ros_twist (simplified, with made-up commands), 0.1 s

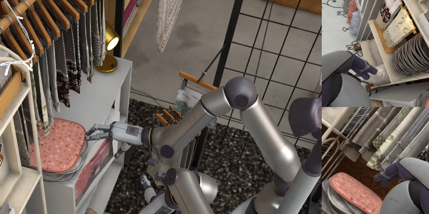R 587 48 118, 55 27 -79, 71 35 61, 106, tips 17 -12 136, 28 115 137, 5 116 138, -11 30 88. L 336 209 256, 77 -30 -56, 11 -81 58, 106, tips 17 12 136, 28 -115 137, 5 -116 138, -18 -116 134. Camera -78 858 1547, 33 -57 -75, -80 -60 10

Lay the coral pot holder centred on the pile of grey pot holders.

finished: true
